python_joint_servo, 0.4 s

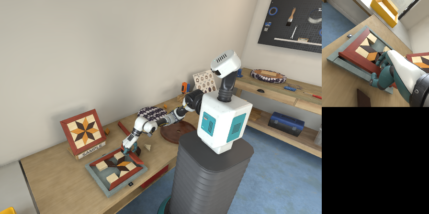R joints -13 40 127 34 -66 9, 388 -309 58, 1 0 -100, 96 27 1, 14, tips 17 26 107, 17 66 108, 6 45 62, -10 43 55, -22 42 51. Torso joints 323. Base. Camera 679 486 884, -46 -74 -48, -87 50 7
arm.servo_j([-0.221, 0.701, 2.222, 0.593, -1.160, 0.152])
arm.gripper.move(0.014)
arm.move_thumb(0.017, 0.026, 0.107)
arm.move_index(0.017, 0.066, 0.108)
arm.move_middle(0.006, 0.045, 0.062)
arm.move_ring(-0.010, 0.043, 0.055)
arm.move_little(-0.022, 0.042, 0.051)
torso.move(0.323)
base.move(0.000, 0.000, 0.000)

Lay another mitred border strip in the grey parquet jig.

arm.servo_j([-0.207, 0.660, 2.151, 0.640, -1.134, 0.089])
arm.gripper.move(0.000)
arm.move_thumb(0.018, 0.033, 0.105)
arm.move_index(0.018, 0.060, 0.105)
arm.move_middle(0.006, 0.044, 0.063)
arm.move_ring(-0.010, 0.043, 0.056)
arm.move_little(-0.021, 0.041, 0.052)
